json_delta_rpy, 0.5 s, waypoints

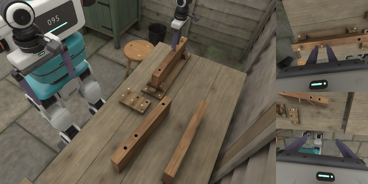R 310 -160 1124, 0 0 -100, 0 -100 0, 128. L 405 530 917, 0 0 -100, 9 -100 0, 35. Base. Camera 762 -316 1596, -37 50 -78, 80 60 0

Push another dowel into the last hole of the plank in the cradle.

{"right": {"position": {"x": 0.0, "y": -0.1, "z": -0.2}}, "left": {"position": {"x": 8.5, "y": -71.4, "z": 51.0}, "rotation": {"roll": 0.0, "pitch": 0.1, "yaw": 0.0}}}
